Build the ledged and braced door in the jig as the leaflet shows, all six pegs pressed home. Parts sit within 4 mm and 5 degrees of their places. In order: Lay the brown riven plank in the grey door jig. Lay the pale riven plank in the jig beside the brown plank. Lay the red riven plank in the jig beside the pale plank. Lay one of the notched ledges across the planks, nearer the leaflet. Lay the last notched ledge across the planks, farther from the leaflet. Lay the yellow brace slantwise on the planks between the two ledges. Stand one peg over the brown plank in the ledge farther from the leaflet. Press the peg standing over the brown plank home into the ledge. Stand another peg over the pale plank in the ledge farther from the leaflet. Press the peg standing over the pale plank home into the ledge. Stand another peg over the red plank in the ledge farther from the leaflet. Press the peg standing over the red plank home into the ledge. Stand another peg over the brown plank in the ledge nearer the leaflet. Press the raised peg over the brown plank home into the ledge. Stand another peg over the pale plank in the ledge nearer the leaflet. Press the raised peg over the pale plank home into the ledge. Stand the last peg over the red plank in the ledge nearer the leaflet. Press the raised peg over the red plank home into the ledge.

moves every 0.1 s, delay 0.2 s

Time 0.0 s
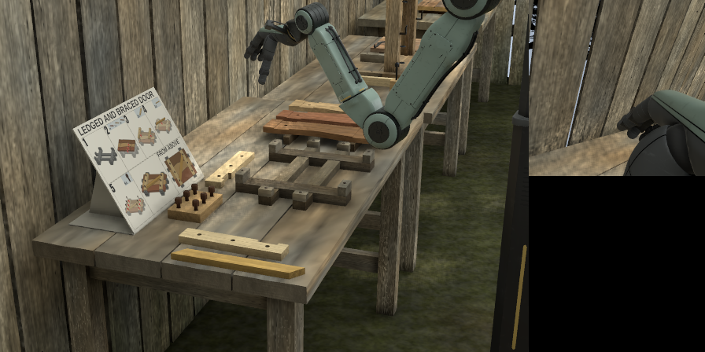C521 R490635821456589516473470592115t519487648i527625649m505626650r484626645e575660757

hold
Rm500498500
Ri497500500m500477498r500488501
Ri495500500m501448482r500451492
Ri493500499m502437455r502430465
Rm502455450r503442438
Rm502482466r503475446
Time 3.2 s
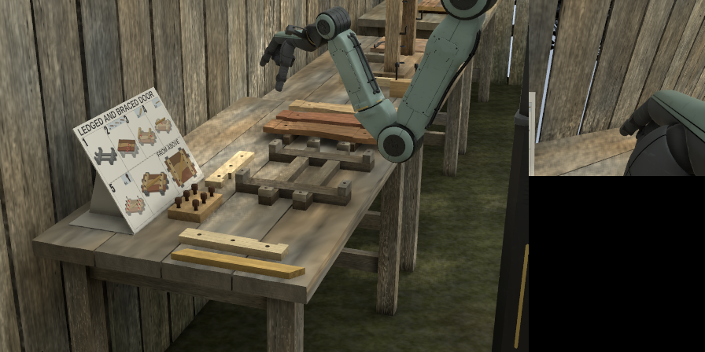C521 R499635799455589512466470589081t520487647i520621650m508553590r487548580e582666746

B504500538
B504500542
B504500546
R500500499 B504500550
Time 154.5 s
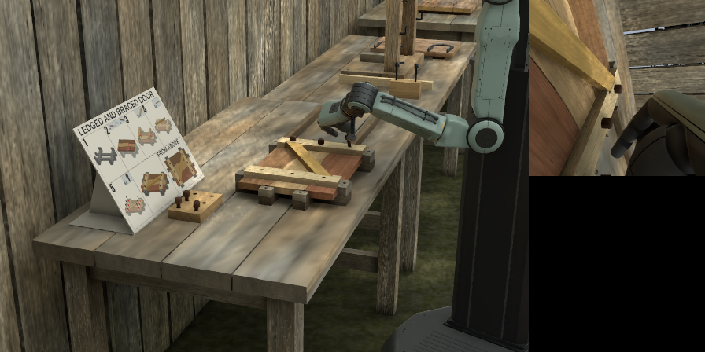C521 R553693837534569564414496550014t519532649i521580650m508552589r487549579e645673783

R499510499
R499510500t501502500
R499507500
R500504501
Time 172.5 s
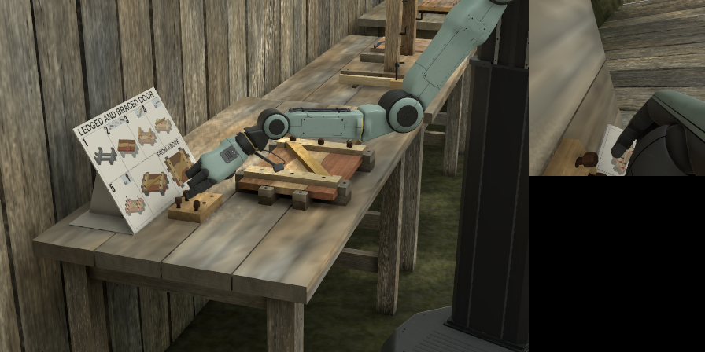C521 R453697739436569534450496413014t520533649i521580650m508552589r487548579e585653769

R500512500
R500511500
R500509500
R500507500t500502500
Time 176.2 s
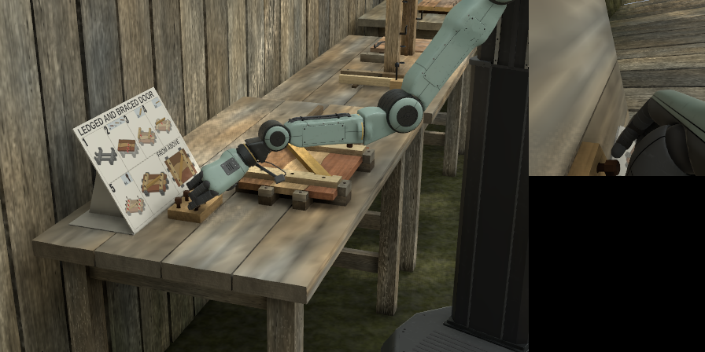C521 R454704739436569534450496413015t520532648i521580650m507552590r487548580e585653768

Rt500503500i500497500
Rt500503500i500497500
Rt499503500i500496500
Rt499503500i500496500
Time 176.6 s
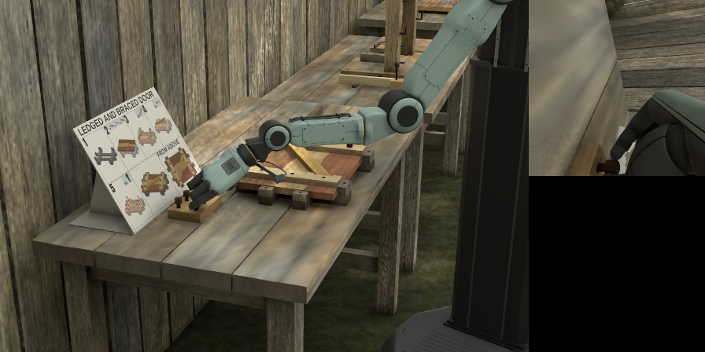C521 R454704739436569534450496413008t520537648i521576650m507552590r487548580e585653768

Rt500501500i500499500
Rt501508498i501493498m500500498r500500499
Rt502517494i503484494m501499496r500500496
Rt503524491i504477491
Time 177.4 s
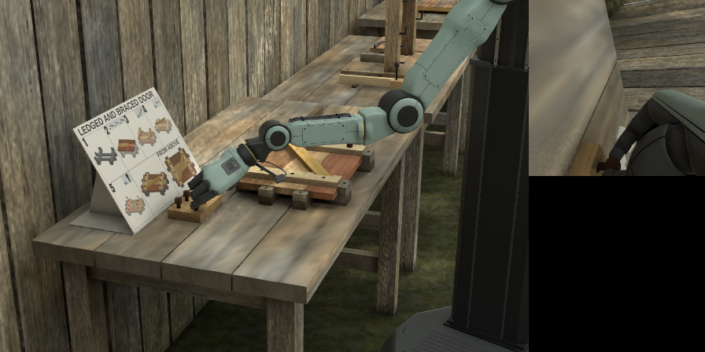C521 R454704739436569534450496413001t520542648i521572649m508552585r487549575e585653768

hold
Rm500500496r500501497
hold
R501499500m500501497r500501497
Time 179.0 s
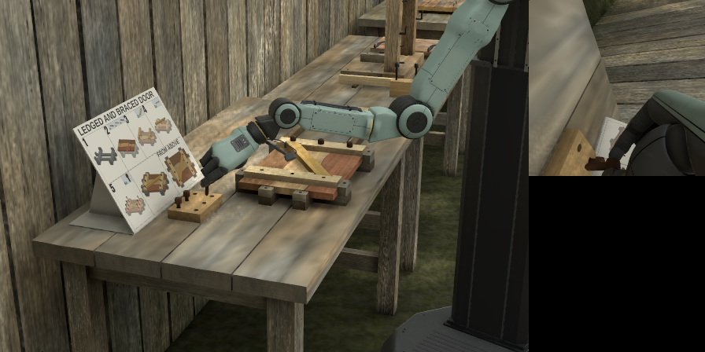C521 R464690749440572536444494418002t520542648i522572649m508554576r486551568e597661774

R532492540497509497500
R532492540496509497500
R533493540496509498500
R532495539497509498500
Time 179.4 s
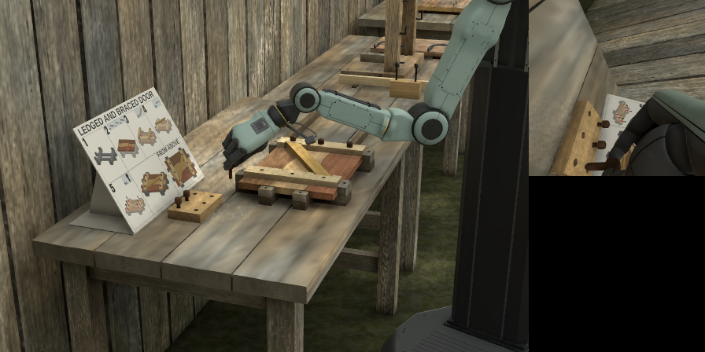C521 R478686767448576539433492426002t520542648i522572649m508554576r486551568e609667780

R528498535497507498500
R523501529498506498500
R515507519499505498500
R507510509
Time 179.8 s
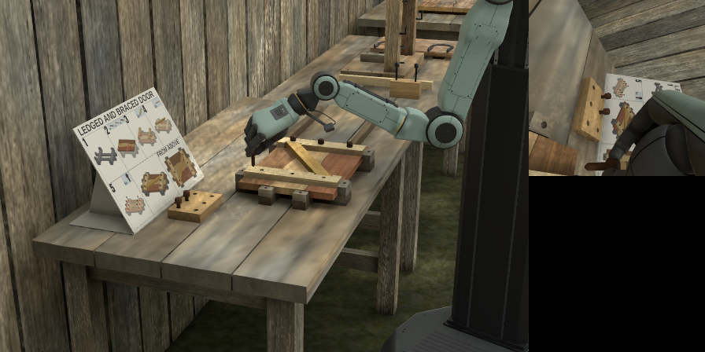C521 R492684783454579540425490434002t520542648i522572649m508554576r486551568e619670783

R502508503500501500500
hold
hold
hold
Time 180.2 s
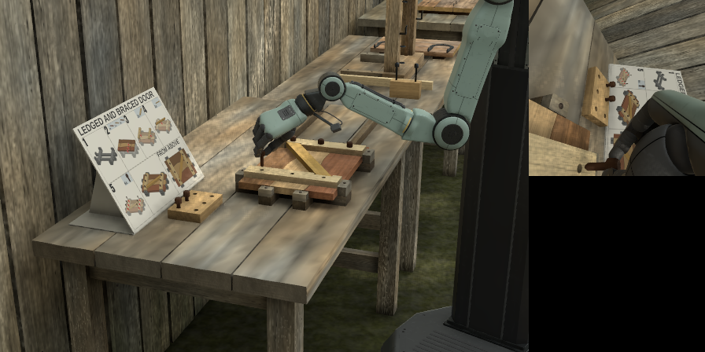C521 R495687787456580540423490437002t520542648i522572649m508554576r486551568e622670784

R500502501500500501500
R500504502500500502500
R501505502
R501505501
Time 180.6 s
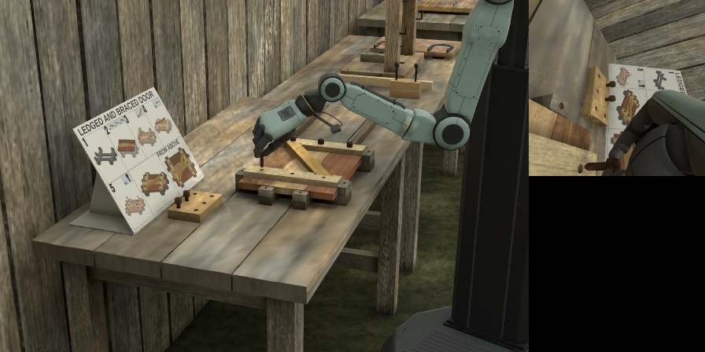C521 R495688787455580541423489437002t520542648i522572649m508554576r486551568e623671784

R500505500
R499506500
R500507500
R500507500
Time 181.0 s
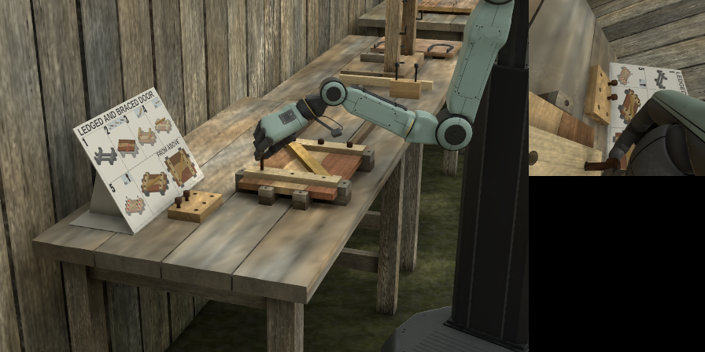C521 R495690787455579541423489437002t520542648i522572649m508554576r486551568e624671784

R500506500
R500506500
R500507500
R500507500
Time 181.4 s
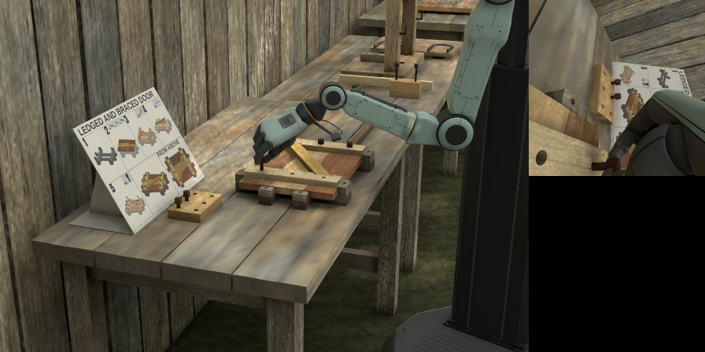C521 R495693787455579541423489437002t520542648i522572649m508554576r486551568e624671784

Rt504521493
hold
hold
Rt502511497i502488496
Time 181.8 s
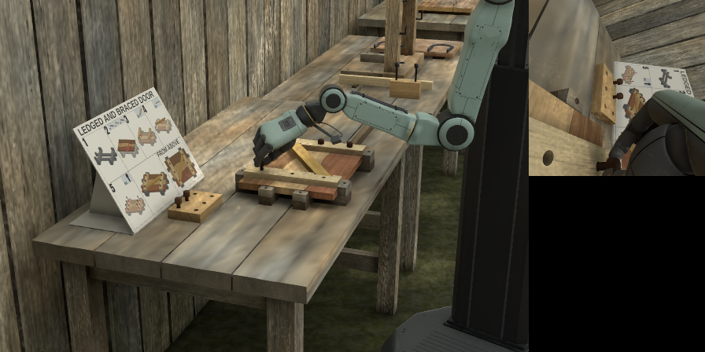C521 R495694787455579541423488437002t520542648i522572649m508554576r486551568e625671784

Rt499500500i500500501
Ri500501500
Rt500499500
Ri500500499
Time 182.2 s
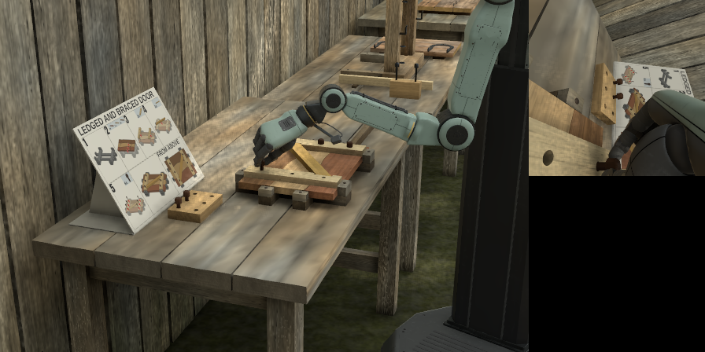C521 R495694787455579541423489437004t519541648i522574650m508554576r486551568e625671784

Rt501499500i500501500
Rt501496500i500504500
hold
Rt500496500i499502500m500499503r500499502
Rt500497500i499501500m500499507r500499506
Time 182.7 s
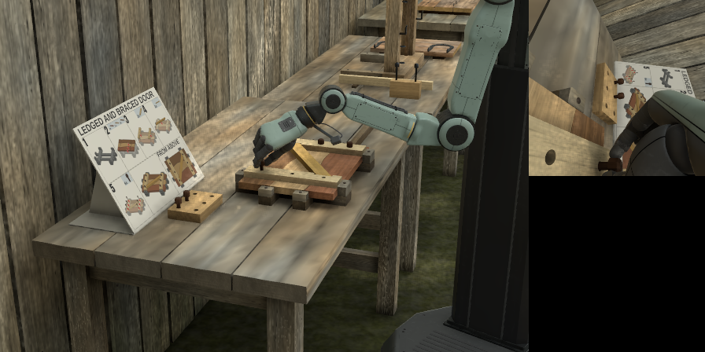C521 R495695787455579541423489437010t520537648i522578650m508554576r486551568e625671784

Ri499501500m500500507r500497508
Rt500498500m500500503r500498508
R500498500m500498505r500499506
R500496500m500498505
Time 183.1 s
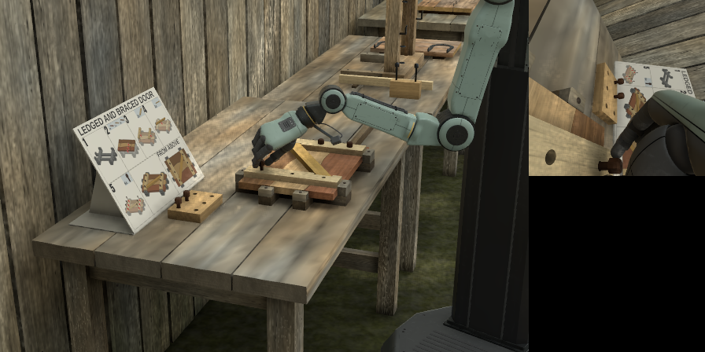C521 R495695787455579541423489437013t520534648i521579650m508553583r487548576e625671784

R500493500m500500506
R500488500m500501502r500500501
R499486499m500501502
R498486497
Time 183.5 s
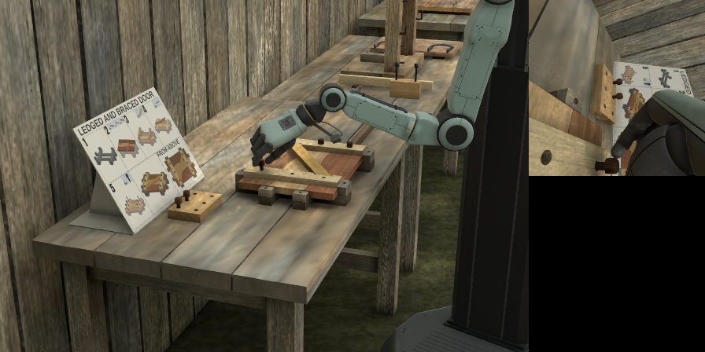C521 R495693787455579541423489437013t520533648i521579650m508552589r487549579e624671784

R495490494
R490495490
R490500490
R493503493
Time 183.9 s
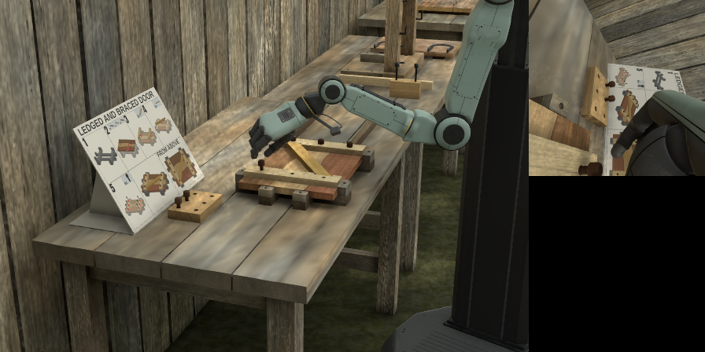C521 R493687785455579541423489437013t520533648i521579650m508552590r487549580e620670783

R496505496
R499507499
R501509500
R501512499t502499501
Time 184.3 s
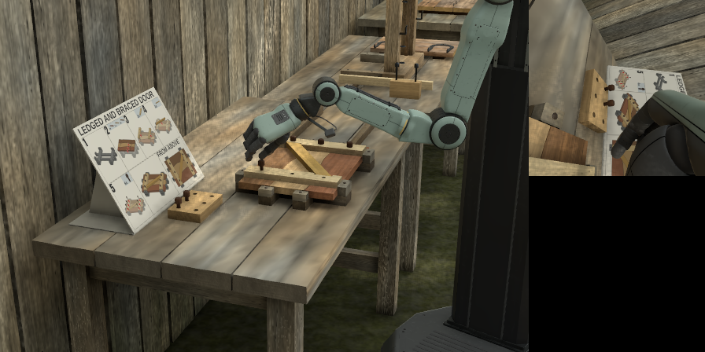C521 R490689782455579541423489437013t519533648i521579650m508552590r487549580e619670783

R500514499
R500516500t507498502
R500519500t510498502
R500518500t511498502
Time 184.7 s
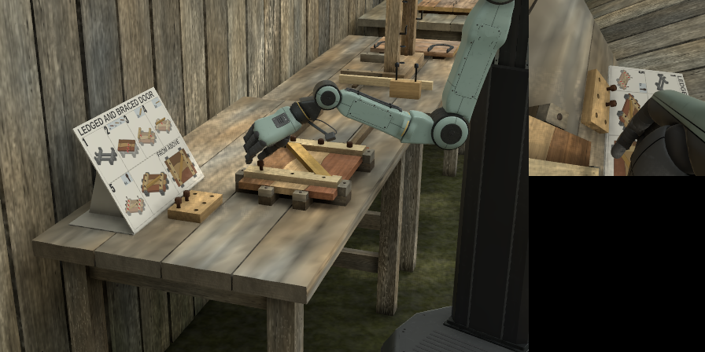C521 R491691782454579541423489437013t513534648i521579650m508552590r487549580e620670783

R501517500t513498501
Rt515497501
R500513500t517497501
Rt519496502
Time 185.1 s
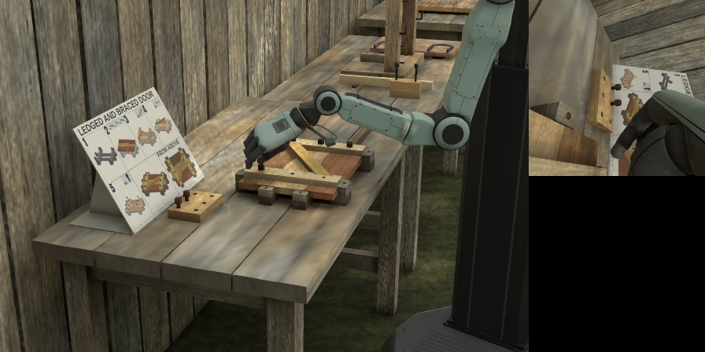C521 R491694782454578542423489437012t511535648i521579650m508552590r487549580e621670782

Rt520497502
R500509500t522497502
R500503500t523497502
R499493499t522497501
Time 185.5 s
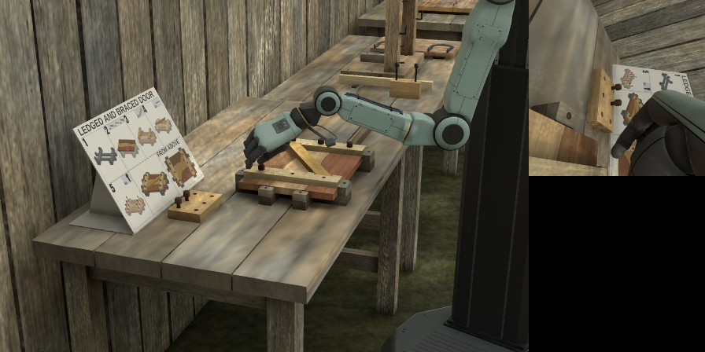C521 R490693782454578542423489437013t514534648i521579650m508552590r487549580e620670782

R496481497t520497500
R487478491500498500500t512498500
R472484483503497501500t494501500
R462495478504496502500t486502500
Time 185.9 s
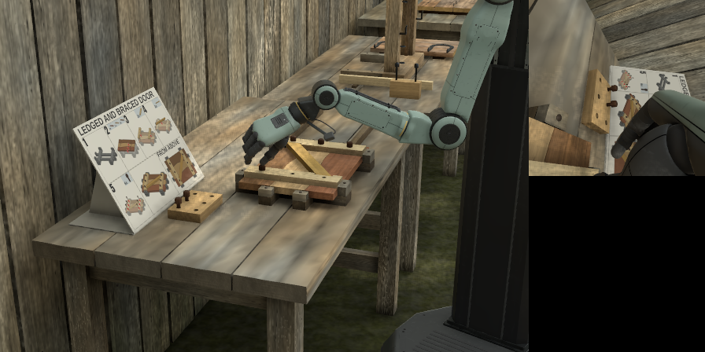C521 R489687781455579541424489436016t535531649i521579650m508552590r487549580e616669782

R459503476504496502500t486502499
R459507475504495502500
R460507476504495502500
R460507476504495502500
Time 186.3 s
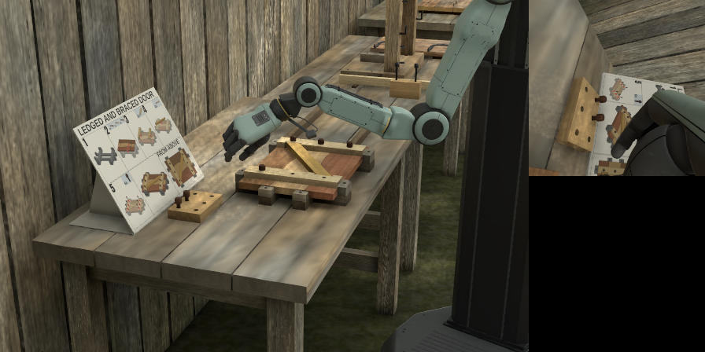C521 R472686771451576543428492431014t522532649i521579650m508552590r487549580e601663778

R460508476504495502500t499500500
R463511478504495502500
R468515481503496503500
R477516486502497502500
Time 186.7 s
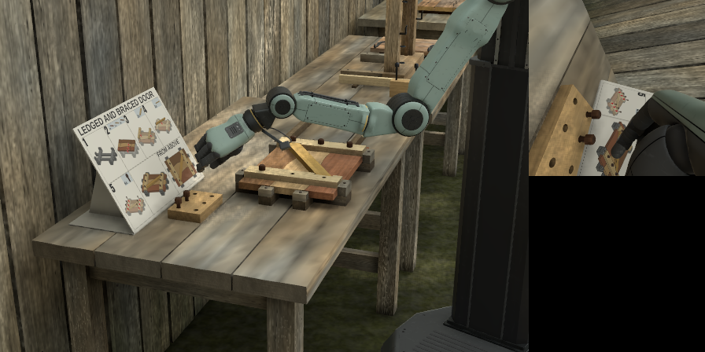C521 R452690759446571545433496425014t520532648i521579650m508552590r487549580e585654773

R489516493501498501500
R496512497
R499506499500499501500
R500500500
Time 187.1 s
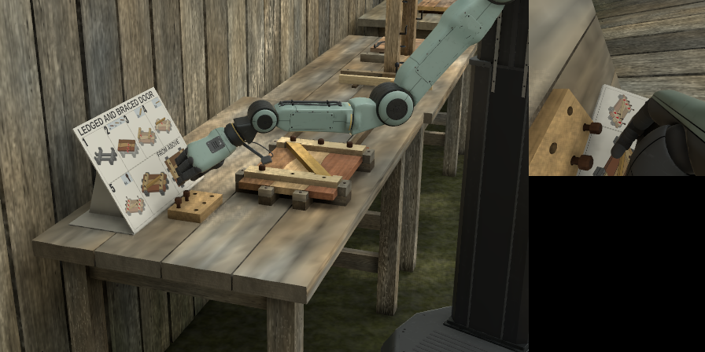C521 R446696755444569545435497424014t520532648i521579650m508552590r487549580e579649771

hold
hold
R500506501
R500511501
